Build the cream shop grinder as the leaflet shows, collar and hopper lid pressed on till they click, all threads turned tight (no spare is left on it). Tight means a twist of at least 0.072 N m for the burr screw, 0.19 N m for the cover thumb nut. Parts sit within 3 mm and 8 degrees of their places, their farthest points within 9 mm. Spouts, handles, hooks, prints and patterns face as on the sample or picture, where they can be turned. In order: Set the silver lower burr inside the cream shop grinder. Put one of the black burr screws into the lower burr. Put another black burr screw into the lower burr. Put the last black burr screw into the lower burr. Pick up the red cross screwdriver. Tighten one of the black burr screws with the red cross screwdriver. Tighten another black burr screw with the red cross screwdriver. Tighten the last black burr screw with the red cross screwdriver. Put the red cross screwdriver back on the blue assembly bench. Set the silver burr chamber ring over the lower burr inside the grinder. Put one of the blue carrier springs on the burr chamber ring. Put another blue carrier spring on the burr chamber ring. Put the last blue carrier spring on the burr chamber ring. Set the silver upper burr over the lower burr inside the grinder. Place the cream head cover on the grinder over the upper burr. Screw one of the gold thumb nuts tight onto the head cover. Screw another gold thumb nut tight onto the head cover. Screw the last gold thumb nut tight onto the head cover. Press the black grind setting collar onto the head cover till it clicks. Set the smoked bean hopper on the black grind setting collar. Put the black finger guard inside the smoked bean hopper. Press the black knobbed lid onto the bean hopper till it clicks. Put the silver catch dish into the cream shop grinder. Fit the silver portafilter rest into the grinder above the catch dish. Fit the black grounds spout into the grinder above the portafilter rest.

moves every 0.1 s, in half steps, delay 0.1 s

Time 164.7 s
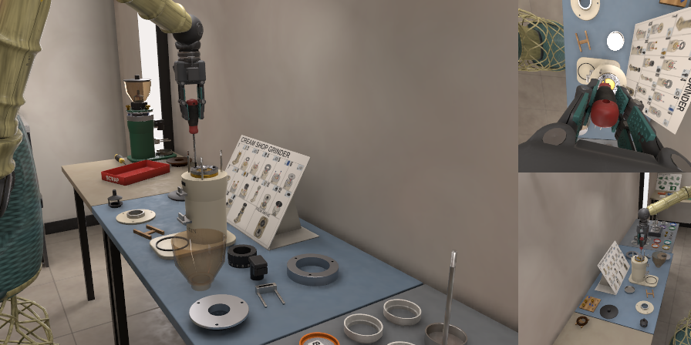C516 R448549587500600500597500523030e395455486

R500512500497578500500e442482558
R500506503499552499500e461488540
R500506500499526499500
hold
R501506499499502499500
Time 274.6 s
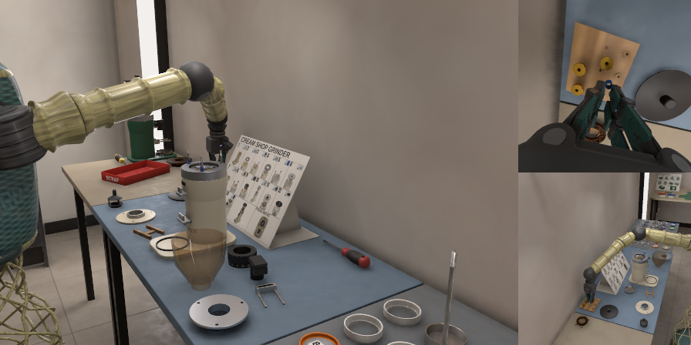C516 R454628712496600506412500453011e451525594

R470438411499496501500e536428422
R479438408499496501500e531430418
R487438404499496501500e530436414
R494440403496496502500e530444408
R500442402496496502500e527452411
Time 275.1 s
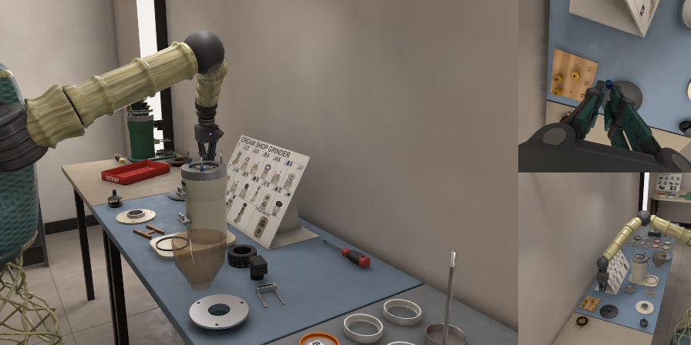C516 R446612688497600507414501450011e461505571

R507444403497496500500e525456404
R512444403499496501500
R518444403499496501500
R521444406497496500500
R524442405497496500500e516480396
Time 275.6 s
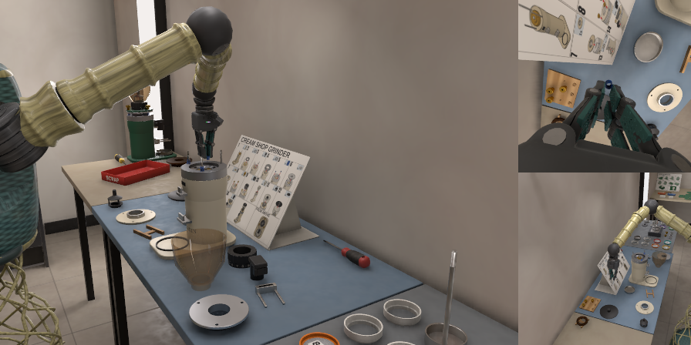C516 R448595658496600507416500446011e468492544

R527442405497496500500e517490392
R529442405497496500500
R531444406497496500500
R528442407499496501500e505502391
R528442407497496500500e503510392
